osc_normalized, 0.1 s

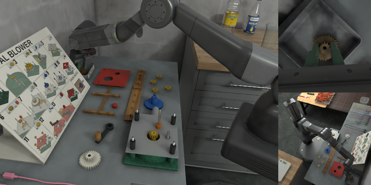R 894 52 36, 41 -10 -91, -21 -98 1, 25. Base. Camera 145 662 514, 46 -70 -55, -82 -57 3

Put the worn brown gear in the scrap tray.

[-0.001, -0.001, -0.004, 0.000, 0.000, 0.000, 1.00, 0.000, 0.000, 0.000]
